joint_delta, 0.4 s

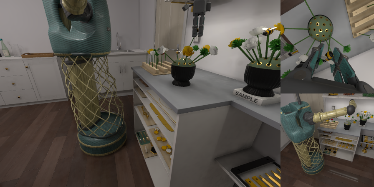R joints 108 45 70 87 105 76 -128, 861 -269 1173, 9 11 -99, 22 97 13, 30. Torso joints 786. Base. Camera 734 -1091 1146, -22 89 -40, 97 23 -1

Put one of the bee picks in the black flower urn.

R489522507437527520384497 B500500500
